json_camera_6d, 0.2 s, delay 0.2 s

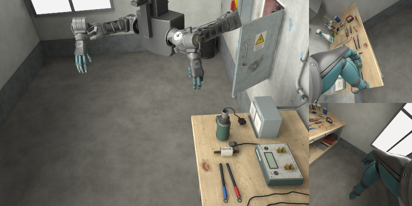R -370 -211 1419, 14 79 60, -8 61 -79, 96, tips 15 -12 123, 21 106 124, 4 106 125, -13 107 122. L 209 -114 1367, 6 56 83, -25 -79 55, 70, tips 15 -4 125, 24 -89 125, 6 -89 125, -10 -41 66. Camera 1135, -9 -76 -64
{"right": {"position": [-0.370, -0.211, 1.419], "rotation": [0.988, -0.063, -0.143, -0.076, 0.608, -0.790], "gripper": 0.096, "thumb": [0.015, -0.012, 0.123], "index": [0.021, 0.106, 0.124], "middle": [0.004, 0.106, 0.125], "ring": [-0.013, 0.107, 0.122]}, "left": {"position": [0.209, -0.114, 1.367], "rotation": [-0.965, 0.242, -0.097, -0.254, -0.792, 0.555], "gripper": 0.070, "thumb": [0.015, -0.004, 0.125], "index": [0.024, -0.089, 0.125], "middle": [0.006, -0.089, 0.125], "ring": [-0.010, -0.041, 0.066]}}

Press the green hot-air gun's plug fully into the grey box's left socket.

{"right": {"position": [-0.370, -0.211, 1.419], "rotation": [0.988, -0.061, -0.145, -0.078, 0.608, -0.790], "gripper": 0.096, "thumb": [0.015, -0.012, 0.123], "index": [0.021, 0.106, 0.124], "middle": [0.004, 0.106, 0.125], "ring": [-0.013, 0.107, 0.122]}, "left": {"position": [0.254, -0.103, 1.383], "rotation": [-0.995, 0.008, 0.104, 0.044, -0.873, 0.486], "gripper": 0.070, "thumb": [0.015, -0.004, 0.125], "index": [0.023, -0.089, 0.125], "middle": [0.007, -0.090, 0.125], "ring": [-0.010, -0.041, 0.066]}}
